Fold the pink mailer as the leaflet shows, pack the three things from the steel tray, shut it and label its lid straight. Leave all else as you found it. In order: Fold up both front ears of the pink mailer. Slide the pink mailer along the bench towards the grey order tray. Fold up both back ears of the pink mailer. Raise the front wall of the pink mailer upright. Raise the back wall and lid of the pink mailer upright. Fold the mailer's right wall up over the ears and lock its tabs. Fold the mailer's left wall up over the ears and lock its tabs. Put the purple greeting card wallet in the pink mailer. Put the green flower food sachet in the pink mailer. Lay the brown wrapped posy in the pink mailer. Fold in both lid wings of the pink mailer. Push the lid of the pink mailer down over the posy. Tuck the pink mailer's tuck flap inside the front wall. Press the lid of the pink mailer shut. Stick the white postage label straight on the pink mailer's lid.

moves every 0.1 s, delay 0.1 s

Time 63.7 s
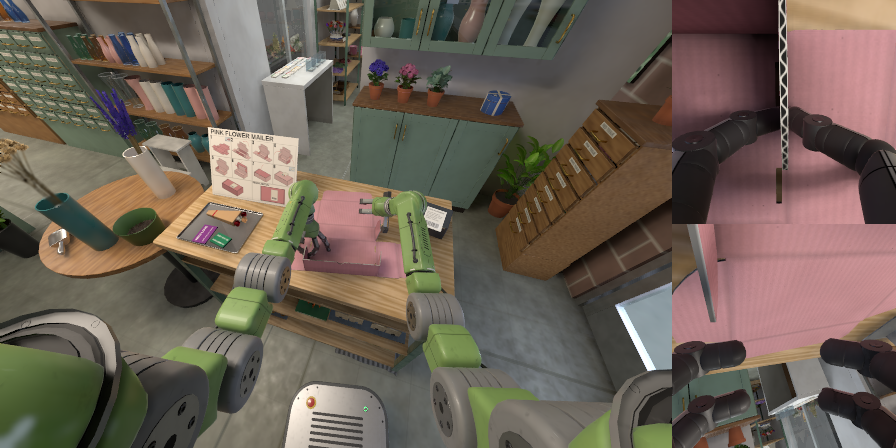C549 R530661409469569565405472485044t519470631i518530631m482530631r482469631e547625292 L469681370498598481401500511000t519507645i518493645m482423645r482577645e458612307

hold
R499502503500501500500
R499502503
hold
hold
hold
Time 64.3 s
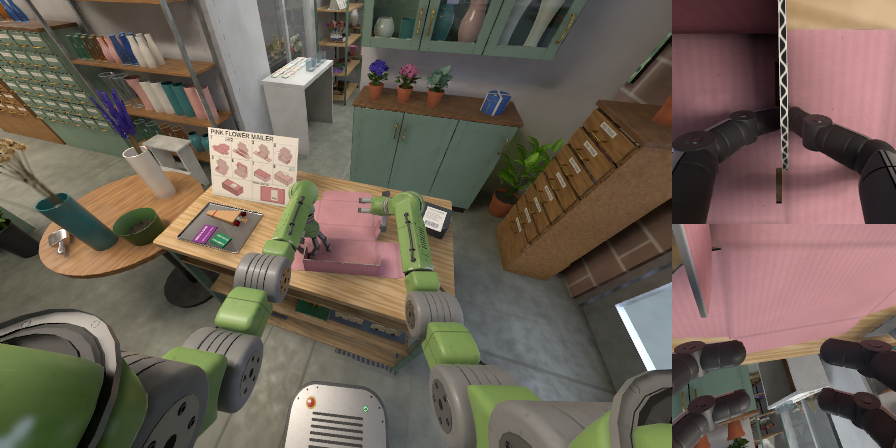C549 R530661409470569566405472485044t519470631i518530631m482530631r482469631e547625292 L469681370498598481401500511000t519507645i518493645m482424645r482577645e458612307

R499503504
R499504505
R499505506
R499505506
hold
hold
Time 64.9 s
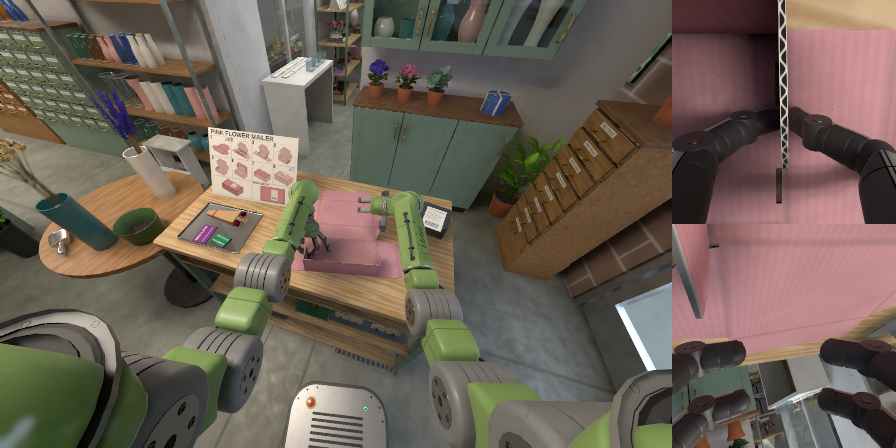C549 R529662410470569566405472485044t519470631i518530631m482530631r482469631e547625293 L469681370498598481401500511000t519507645i518493645m482423645r482577645e458612307

hold
R498518503500499500500
R497532502
R497531498499499500500
R498519494500499500500
R498505488
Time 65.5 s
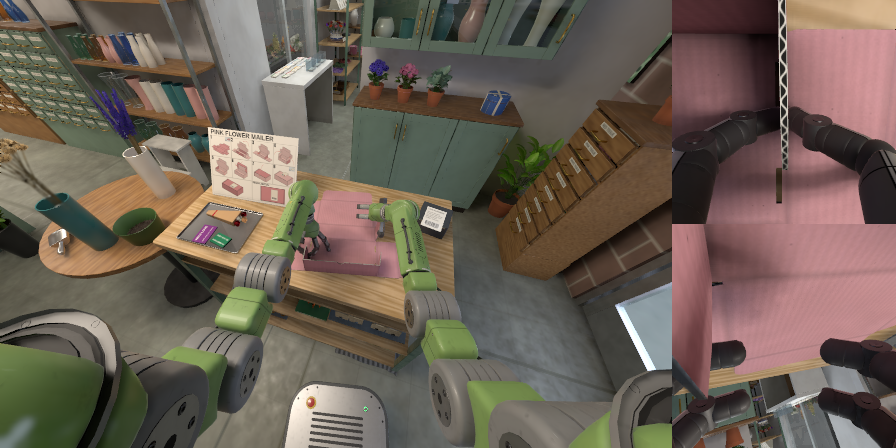C549 R528672409469569565405472484044t519470631i518530631m482530631r482469631e547628291 L469681370498598481401500511000t519507645i518493645m482423645r482577645e458612307

R498492484
R497486484
R497486483
R497487481
R497488479
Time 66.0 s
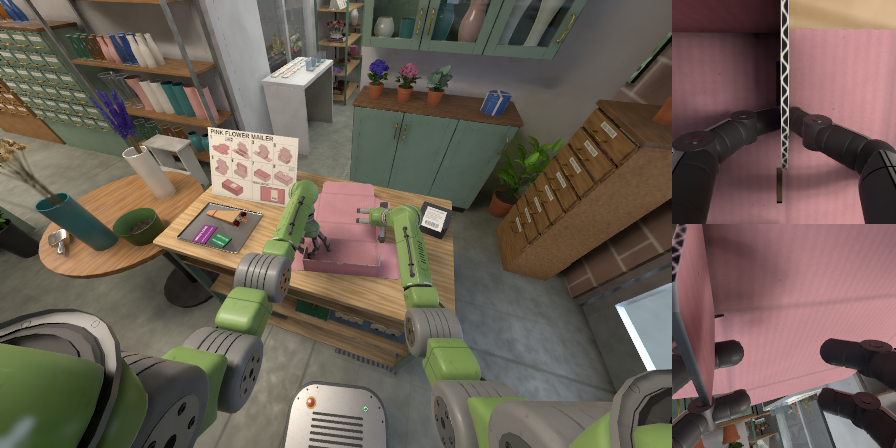C550 R528666400468568566405473483046t519468632i518530631m482530631r482469631e546631282 L469681369498598481401500512000t519507645i518493645m482422645r482578644e457612306

R496492476t500502498
R496496474
R495501474t500502499
R495505475t500502499
R494509477
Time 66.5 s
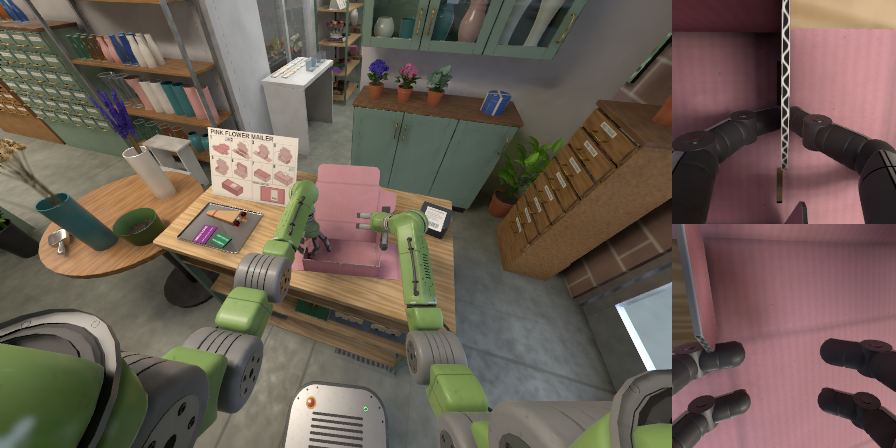C549 R526660387469568566405473483044t518470630i518530631m482530631r482469631e546635270 L469681370498598482401500512000t519507645i518493645m482422645r482578644e458612307

R494512479t500501500
R494514481t500500501
R495515485t500499502 L499517496
R496514492t500498502 L499511496501498500500
Rt500497502 L499503497506498500500
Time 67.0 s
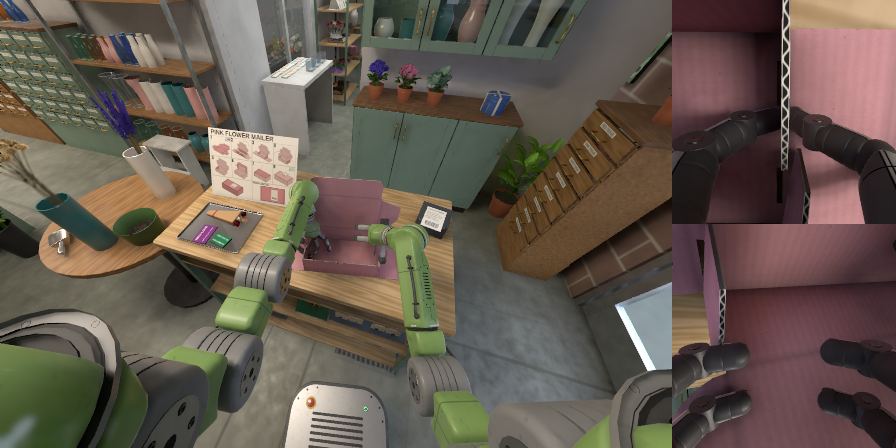C549 R524662377469568567405474483041t518472629i518530631m482530631r482470630e546638261 L469681370498598482401500512000t519507645i518493645m482422645r482578644e458613305

L499495498509497499500
Rt500496503 L499489499510497499500m500502501
Rt501495503 L500490500507499499500
Rt501494503r500499501 Lm500501500
Rt501494503
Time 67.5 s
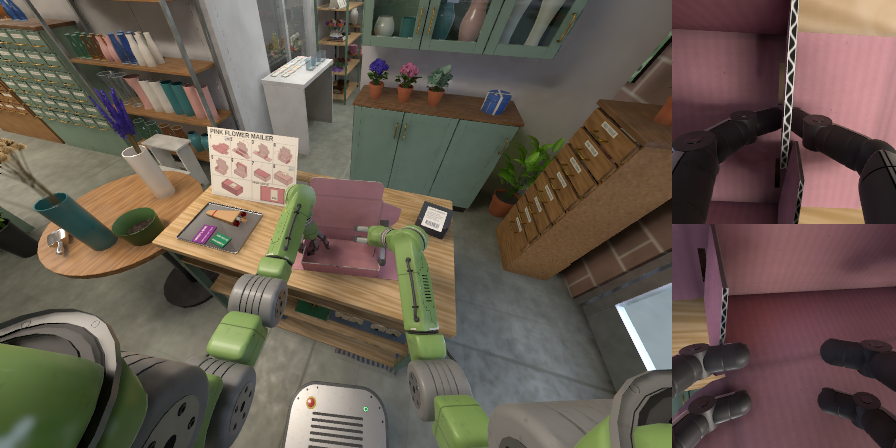C550 R524662376470569566405474483042t518471630i518530631m482530631r482470630e546638260 L469677369500600497400500509000t519507645i518493645m482425646r482574646e456617295

Rr500500501
hold
Rt501495503r500499502 Lm500502500r500498500
Lm500509502r500492502
Rt501494504 Lm500517505r500483505
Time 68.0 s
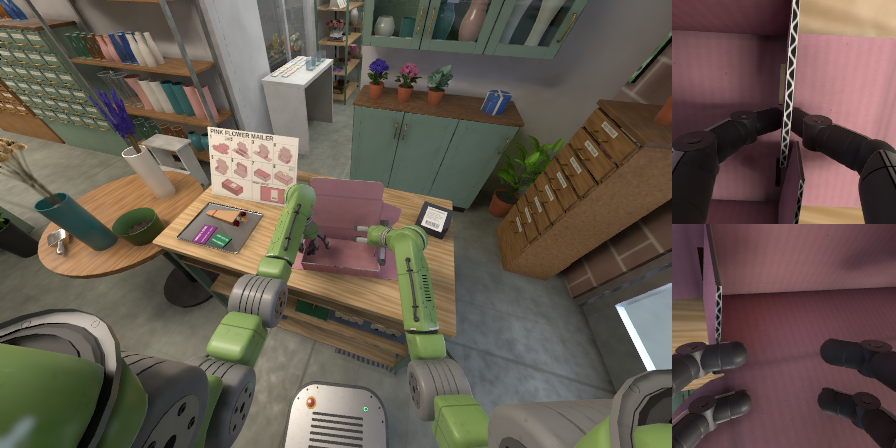C550 R524662376470569566405474484044t519470630i518530631m482530631r482470631e546638260 L469677369500600497400500509000t519507645i518493645m482429647r482571647e456617295

Lm500517504r500483504
Lm500517503r500483503
Rt500495503 Lm500517502r500483502
Lm500517501r500483501
Lm500517500r500483500
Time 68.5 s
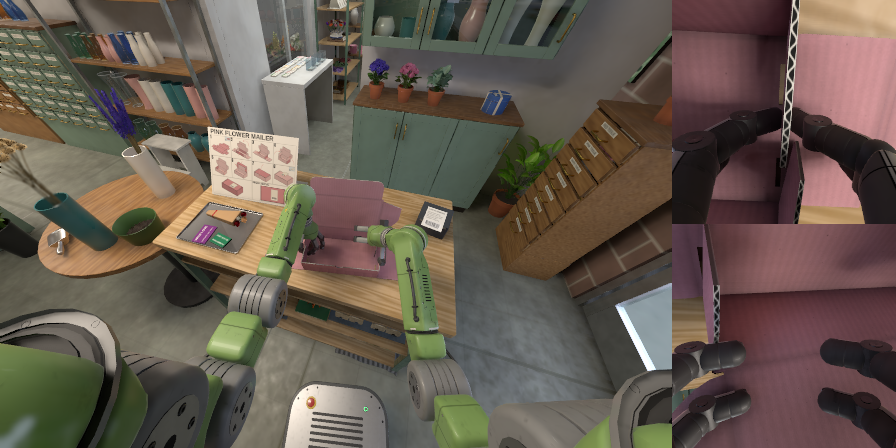C550 R524662376470569566405475484044t518470631i518530631m482530631r482469631e546638260 L469677369500600497400500509000t519507645i518493645m482455652r482545652e456617295

Lm500517499r500483499
Lm500517498r500483498
Lm500517497r500483497
hold
Rr500499500
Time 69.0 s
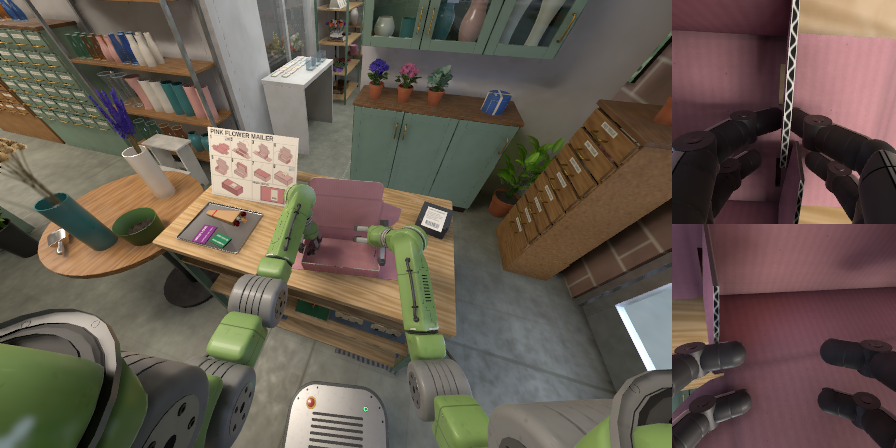C550 R524662376470569566405474484044t518470631i518530631m482530631r482470631e546638260 L469677369500600497400500509000t519507645i518493645m482480649r482520649e456617295

Lm500507498r500494498
Lm500516495r500484495
Lm500516494r500484494
Lm500515494r500485494
Lm500515493r500485493
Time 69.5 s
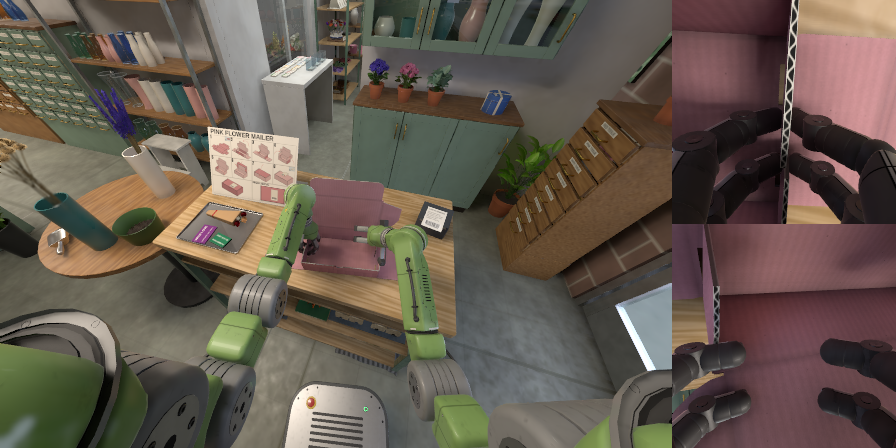C550 R524662376470569566405475484044t518470631i518530631m482530631r482469631e546638260 L469677369500600496400500509000t519507645i518493645m482494645r482509645e456617295

Lm500514493r500485493
Rt501495502
hold
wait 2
Rr500500501
Rt500496503 L502504500
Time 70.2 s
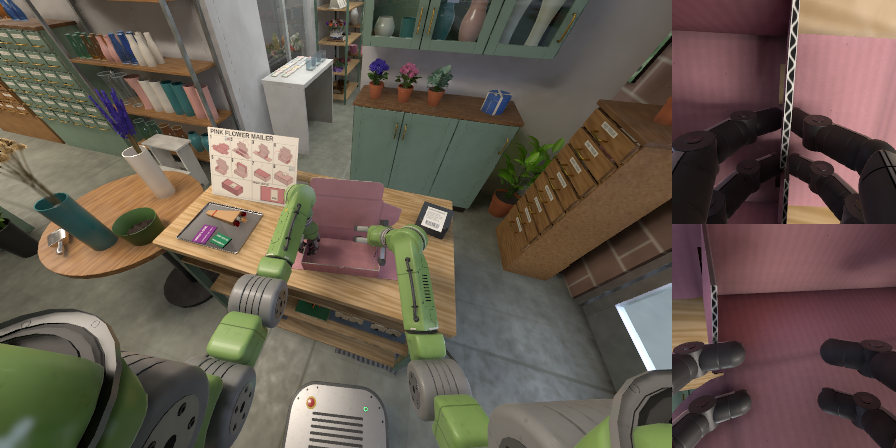C550 R524662376470569566405475484045t519469630i518530631m482530631r482470630e546638260 L469677369500600496400500509000t519507645i518493645m482494645r482508645e456617295

L505510500
L507515499
Rt500497502 L509520499
R500506500 L509521499499500500500
R502496498
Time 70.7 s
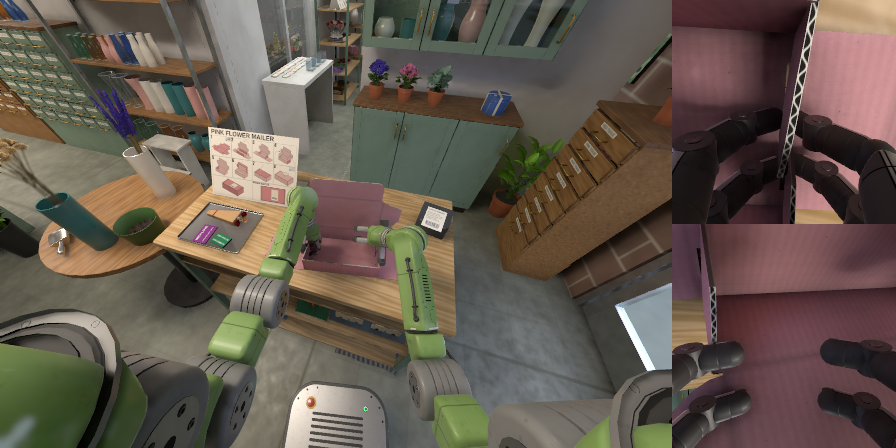C550 R524662376470569566405475483045t518468631i518530631m482530631r482470631e546638260 L471680370499600498400500509000t518506645i518493645m482499642r482513646e458618296

R508489496496500502500t501499501
R516486495493501501500t501501500
R524491493489501500500t500502499r500500499e505492513
R529497491485502498500t499502498e507490519
R532500490482502497500t499502499
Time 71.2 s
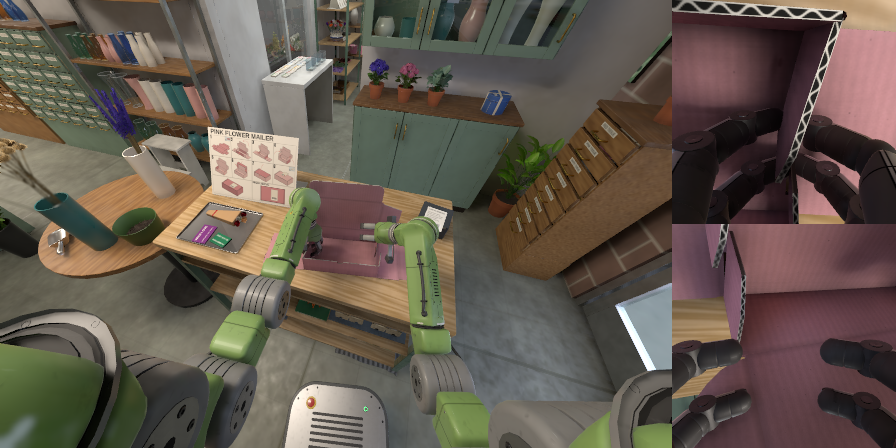C550 R532657372470577557405472488046t519468632i518530631m482530631r482470631e548634265 L472680370499600498400499509000t519507645i518493645m482499642r482512646e458618296

R534502490481502497500
R534502490481502498500
R534502491482502498500
R536507492485502497500
R538513493489501498500
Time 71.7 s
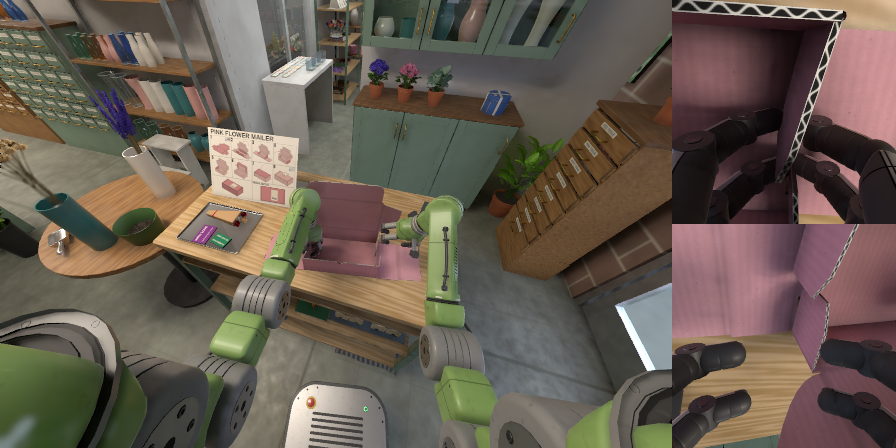C550 R550659365476592530403475501044t518470631i518530631m482530631r482470630e554625276 L472681369499600498400499509000t519506645i518493645m482499642r482512646e458618296

R540520494493501499500
R541526496
R533523497
R516511499
hold
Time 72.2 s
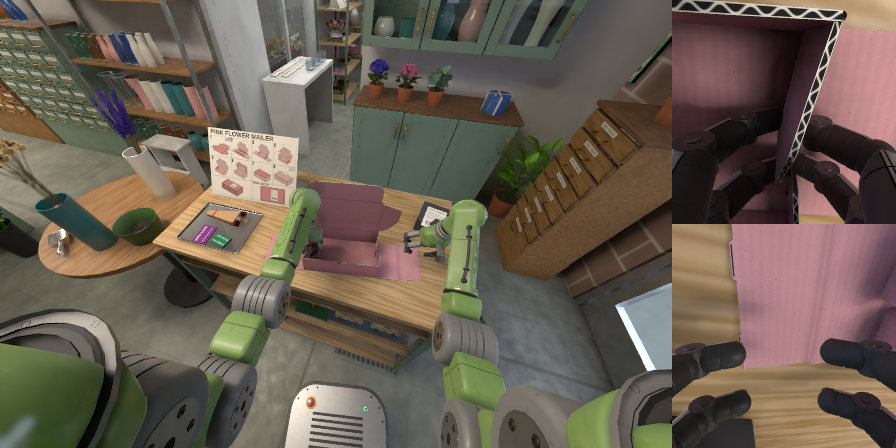C550 R569669362477595522403476504044t518470631i518530631m482530631r482470630e559626277 L471681369499600498400499509000t519507645i518493645m482499642r482512646e457618296

hold
hold
hold
hold
R501499499
hold
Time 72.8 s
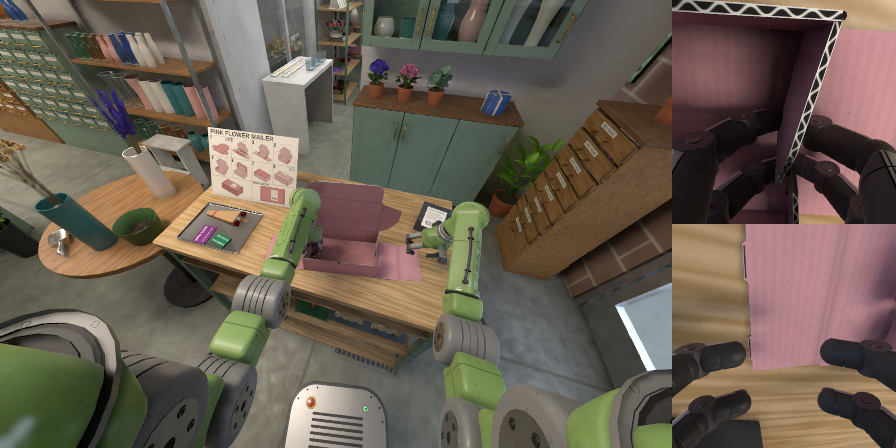C550 R569669362478595523403476504044t518470631i518530631m482530631r482470630e559626277 L472681369499600498400499509000t519506645i518493645m482499642r482512646e458618296

hold
hold
R499518497500501500500
R499534494500503500500
R498534494
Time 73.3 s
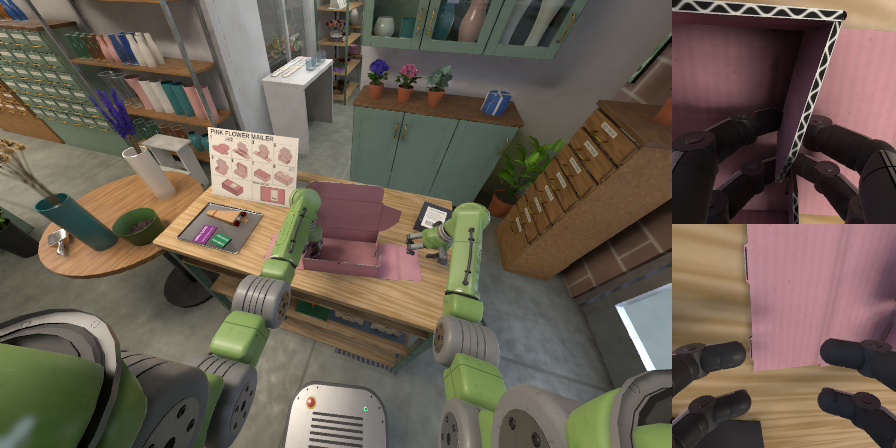C550 R569674361478595523403476505044t518470631i518530631m482530631r482470630e559629274 L472681369499600498400499509000t519506645i518493645m482499642r482512646e458618296

R497524498
R494513501
R492504502
R491501501
R491500501
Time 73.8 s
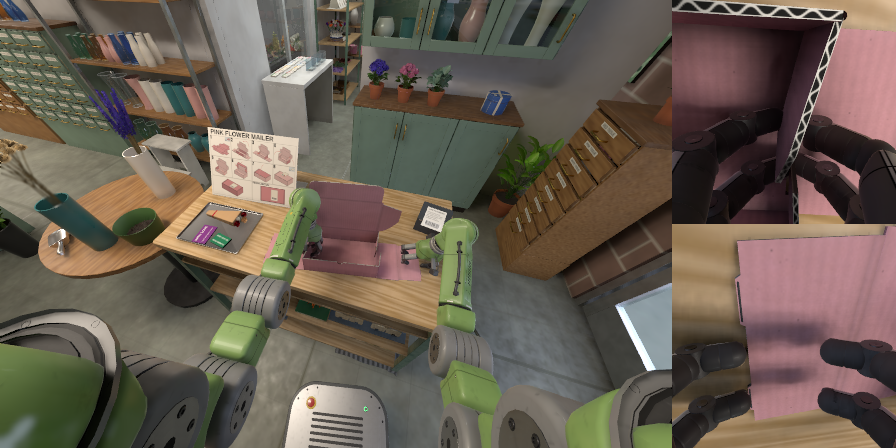C550 R567682360479595523403477506045t518469631i518530631m482530631r482470630e557632273 L472681369499600498400499509000t519506645i518493645m482499642r482512646e458618296

R492495501t501502500
R494490501
R494485502t501507498
R491482502
R487480503t500509497
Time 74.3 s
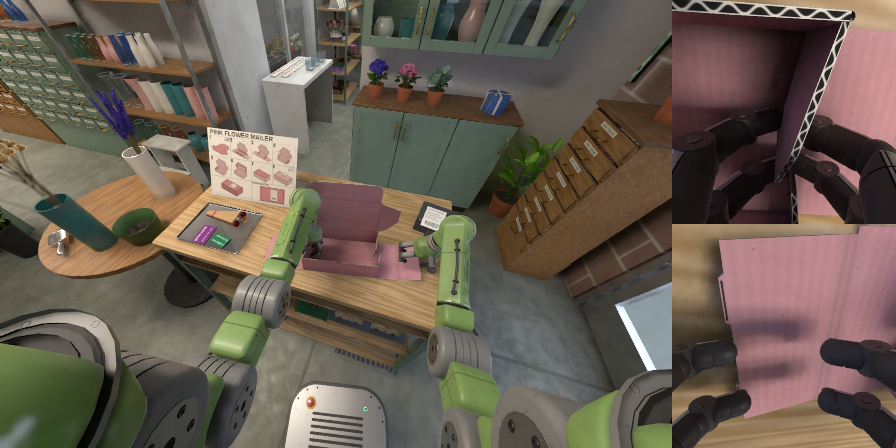C550 R564677360479595523403477506050t519464632i518530631m482530631r482470630e556630273 L471681369499600498400499509000t519507645i518493645m482499642r482512646e457618296

R483481503t500510497
R480484503500501501500t500512497
R480488503t499512497
R492492501t499511498
R507497499
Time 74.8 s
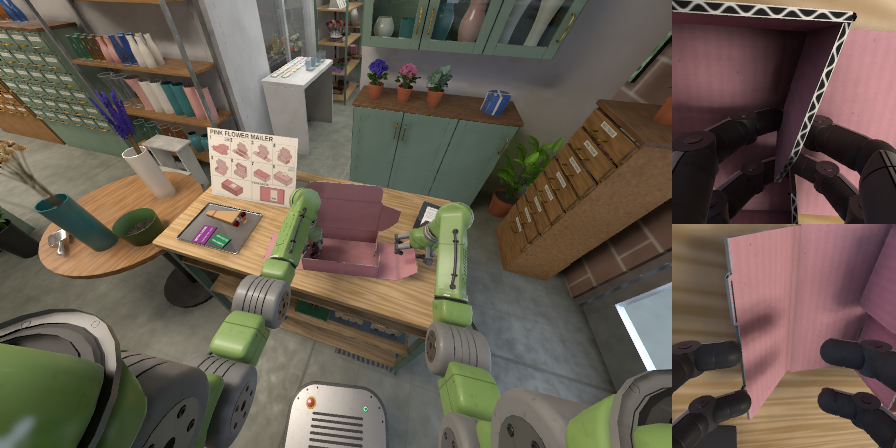C550 R558667361479595524403477506042t519472628i518530631m482530631r482470630e554627274 L472681369499600498400499509000t519507645i518493645m482498642r482512646e457618296

R521504498t500500502
R527512498t500495502 L501512497
R521521498t500494502
R512527499
R503528500
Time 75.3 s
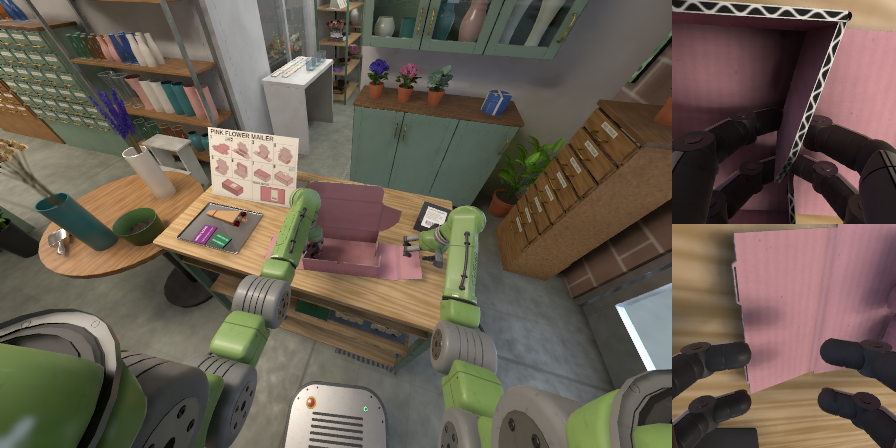C550 R568673360478595523403476507043t518471630i518530631m482530631r482470630e558629273 L472681369499600498400499509000t519507645i518493645m482498642r482511645e457618296

R496524501t500499500
R486513502
R478500503500500500500
R476483503500499502500
R480471503500499504500
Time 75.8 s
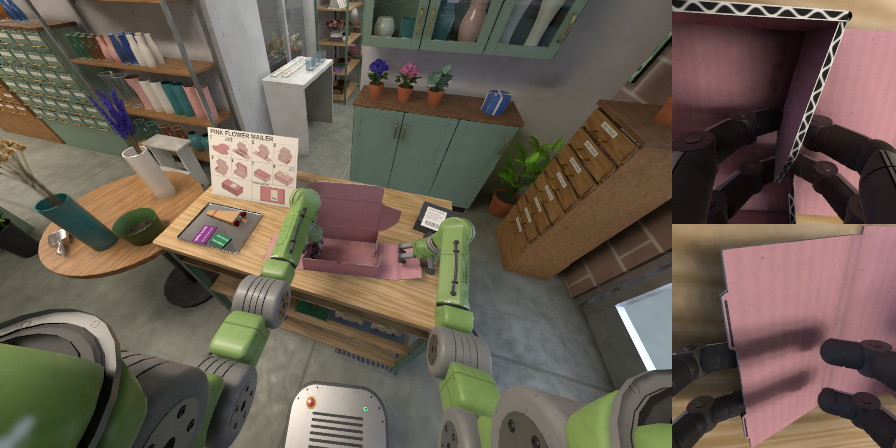C550 R562680360478595523403476507044t518470630i518530631m482530631r482468630e555630273 L472681369499600498400499509000t519506645i518493645m482498642r482511645e457618296

R482466502501499506500r500502500e499493504
R481465503501499507500
R477468504500499505500
R472471504
R468476504r500503499
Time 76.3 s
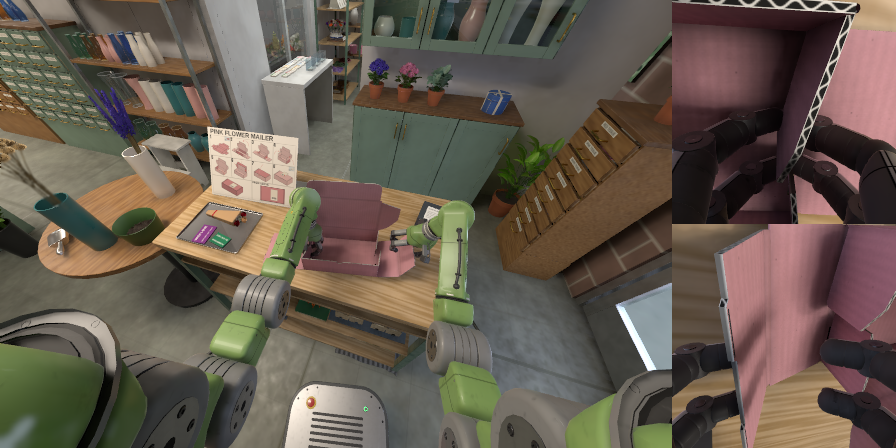C550 R551662362469592524406467505044t518469630i518530631m482530631r482468631e553625275 L472680369499600497400499509000t519507645i518493644m482498642r482511646e457618296

R465480505500500499500r500503499
R462484506499500497500r500503499
R461489505499501495500r500501500
R460496506499501495500t500501501r500499501
R464500505499501496500
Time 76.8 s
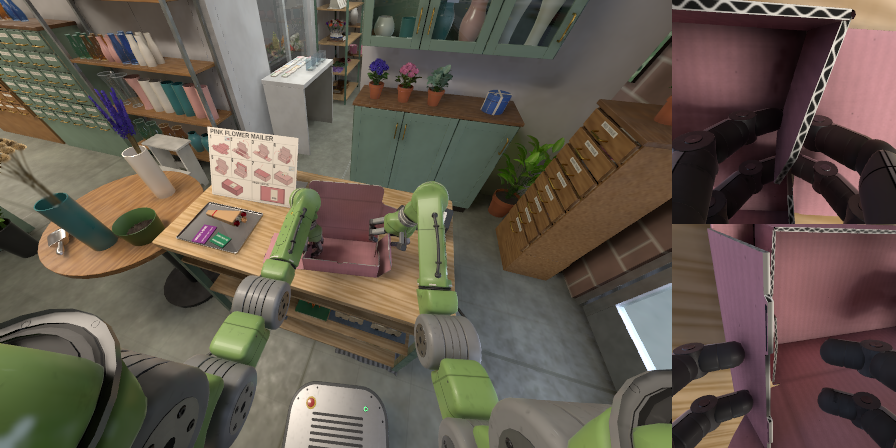C550 R531653364475594524404473506045t518469630i518530631m482530631r482471630e546621278 L472681369499600498400499509000t519507645i518493645m482497642r482511645e458618295

R487500502497500498500r500499500
R513497498494500499500
R534494495491500501500t501501500
R546493493490500502500
R551494493490500502500t500501499
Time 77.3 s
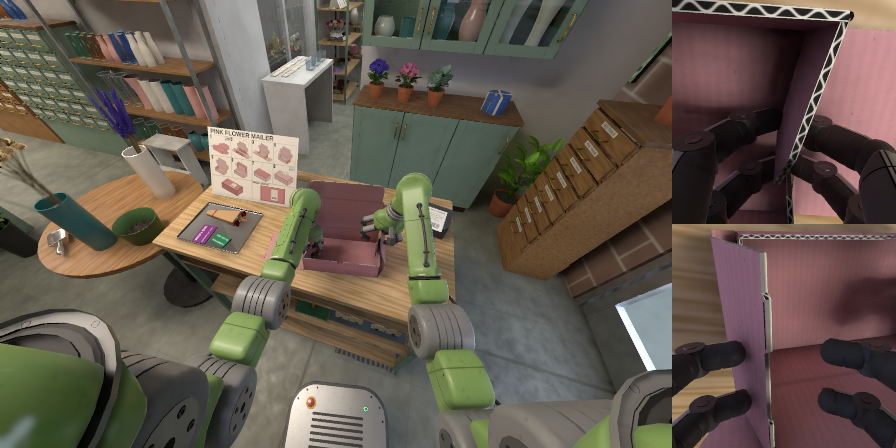C550 R535651363477596513403476509044t519470631i518530631m482530631r482470631e549614282 L472681369499600498400499509000t519507645i518492645m482497642r482510645e458618295

R551496493492500502500t500500499
R551500493495500504500
R551505493498500505500e525500502 Le500501501
R548511493500500506500
R545517494501500506500
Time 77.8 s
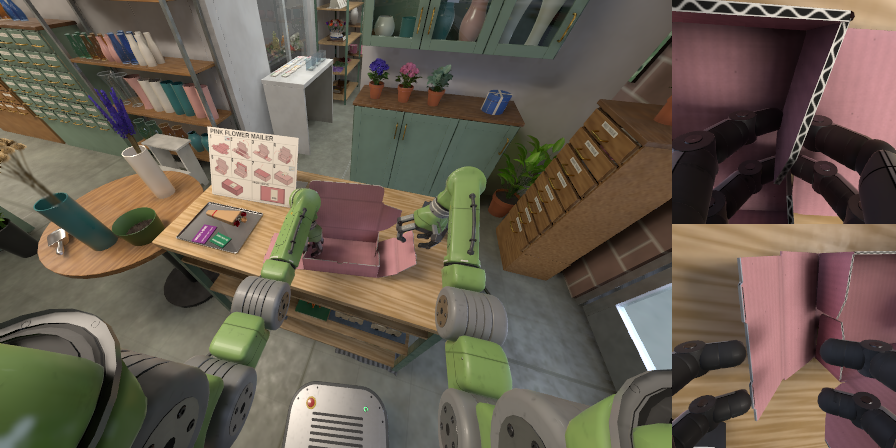C550 R562651359470595504405469511044t519470630i518530631m482530631r482470631e561611285 L472680369499600499400499509000t519507645i518492645m482497642r482510645e458618295

R538527496501500507500
R529534497501500507500
R516523498
hold
R499500501
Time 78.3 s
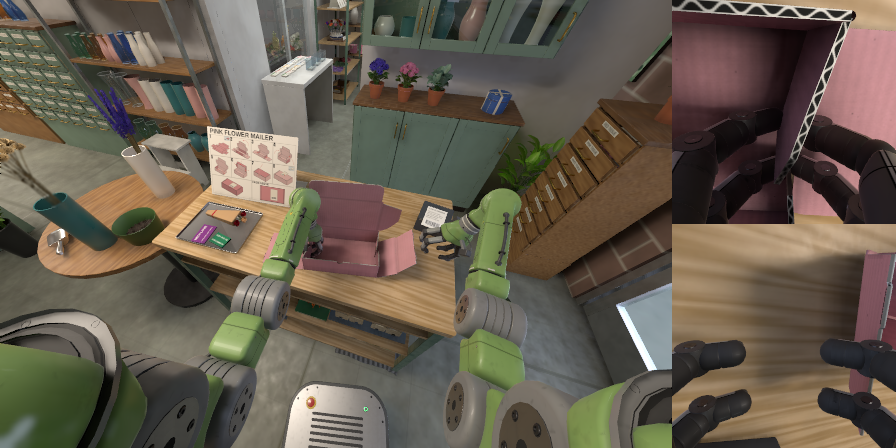C550 R577663357459591505409459511044t519470630i518530631m482530631r482470631e569615285 L472680369499600498400499509000t519507645i518492645m482497642r482510645e457618295

R498500501500501500500
hold
R499503500500500500500
R494515501
R486524503500500501500
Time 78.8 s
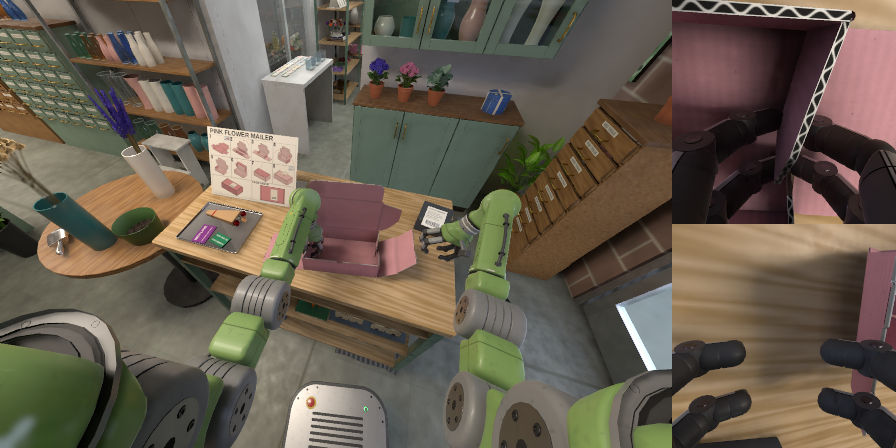C550 R577664357460591506409459511044t519470630i518530631m482530631r482470631e568616285 L472680369499600498400499509000t519507645i518492645m482497642r482510645e457618295

R478514504500500500500
R473498504500500498500
R470488503500500496500
R468484504499500496500
R468484505499500495500
